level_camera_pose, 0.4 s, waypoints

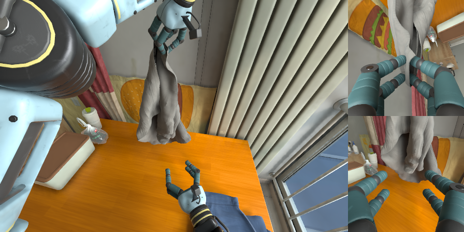R 16 458 233, -39 9 92, 92 -1 39, 61, tips 19 -38 131, 19 39 131, -19 39 131, -19 -39 131. L -34 93 452, -38 81 45, -77 0 -64, 0, tips 18 10 129, 19 -6 128, -19 -8 129, -19 8 129. Base. Head 8 40. Camera 749, 0 64 77, 100 0 0
R504615308461509592592499539061t500500500i500500500m500500500r500500500 L492523363462581545423500436000t500500500i500500500m500500500r500500500 B500500500 E500500

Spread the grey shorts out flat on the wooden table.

R504614308461509592592499539060 L492523363462581546423500436000t501482491i500524485m500526484r500472482
